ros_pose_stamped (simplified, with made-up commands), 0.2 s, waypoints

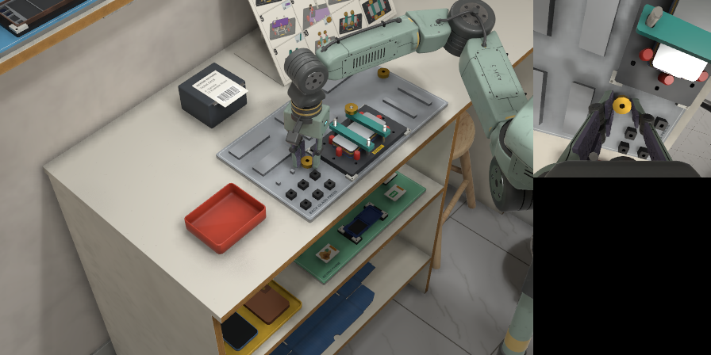R 661 123 883, 0 0 -100, -94 -33 0, 27. Base. Camera -127 984 2080, 50 -46 -73, -72 -69 -5
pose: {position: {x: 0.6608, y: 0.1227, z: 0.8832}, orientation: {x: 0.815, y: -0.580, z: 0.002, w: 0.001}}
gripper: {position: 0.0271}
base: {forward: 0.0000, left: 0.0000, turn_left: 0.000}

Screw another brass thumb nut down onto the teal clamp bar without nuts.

pose: {position: {x: 0.6608, y: 0.1227, z: 0.8897}, orientation: {x: 0.817, y: -0.576, z: 0.002, w: 0.001}}
gripper: {position: 0.0215}
